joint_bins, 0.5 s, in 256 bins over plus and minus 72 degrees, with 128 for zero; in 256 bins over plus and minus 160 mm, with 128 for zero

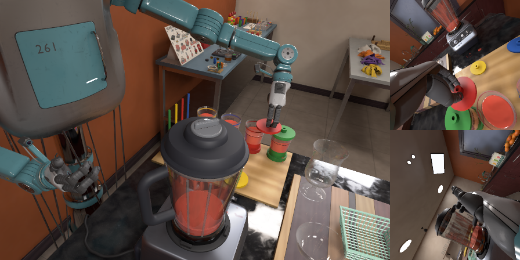R joints -15 13 -24 98 19 39 90, 382 -105 298, 46 73 51, 82 -57 8, 0, tips 65 95 80, 23 80 105, 5 84 111. L joints 57 42 -40 25 95 -78 -93, 506 466 174, 0 0 -100, -50 87 0, 13, tips 14 -33 123, 21 -62 125, 4 -60 123. Torso joints 570. Base. Camera 793 -310 651, -51 65 -56, 76 64 5

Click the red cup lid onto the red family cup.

128 128 128 128 128 128 128 0 128 128 128 128 128 128 128 128 128 100 148 138 160 138 131 133 1 128 128 128 128 128 128 128 128 128 128 128 128 128
